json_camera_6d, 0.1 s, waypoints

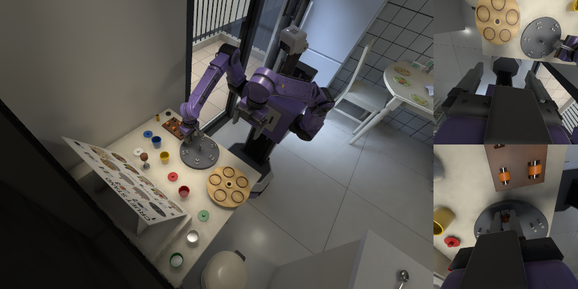R -147 -24 1063, -13 60 79, 62 -57 54, 19. L 114 -64 783, -14 60 79, -73 -60 33, 94. Base. Camera 885, 14 -60 -79
{"right": {"position": [-0.147, -0.024, 1.063], "rotation": [-0.774, -0.558, 0.298, 0.619, -0.568, 0.542], "gripper": 0.019}, "left": {"position": [0.114, -0.064, 0.783], "rotation": [-0.671, 0.528, -0.521, -0.729, -0.599, 0.333], "gripper": 0.094}, "base": [0.000, 0.000, 0.000]}

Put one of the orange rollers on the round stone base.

{"right": {"position": [-0.147, -0.023, 1.064], "rotation": [-0.781, -0.555, 0.288, 0.610, -0.578, 0.542], "gripper": 0.000}, "left": {"position": [0.114, -0.064, 0.783], "rotation": [-0.671, 0.528, -0.521, -0.729, -0.598, 0.333], "gripper": 0.094}, "base": [0.001, 0.000, 0.000]}
